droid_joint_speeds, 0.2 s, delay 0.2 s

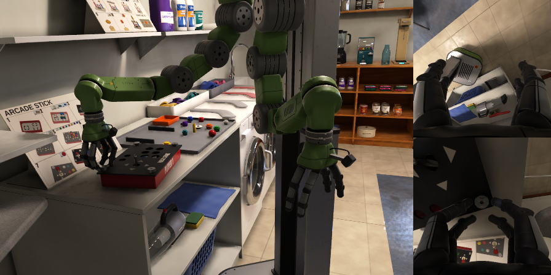R joints -20 41 10 46 139 120 112, 618 2 73, 0 0 -100, 68 73 0, 32, tips 19 -24 147, 18 24 147, -18 20 145, -18 -20 145. L joints 89 -31 32 117 106 164 -141, 86 440 75, 0 0 -100, 92 39 0, 126, tips 18 74 147, 18 -74 147, -18 -74 147, -18 74 147. Torso joints 800. Base. Camera 498 1123 477, -20 -93 -29, -97 23 -5

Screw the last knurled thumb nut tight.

[-0.07, 0.05, 0.09, -0.24, 0.07, -0.14, -2.01, 0.75, 0.000, 0.000, 0.000, 0.000, 0.000, 0.000, 0.000, 0.000, 0.000, 0.000, 0.000, 0.000, 0.00, 0.00, 0.00, 0.00, 0.00, 0.00, 0.00, 0.00, 0.000, 0.000, 0.000, 0.000, 0.000, 0.000, 0.000, 0.000, 0.000, 0.000, 0.000, 0.000, 0.000, 0.000, 0.000, 0.00]
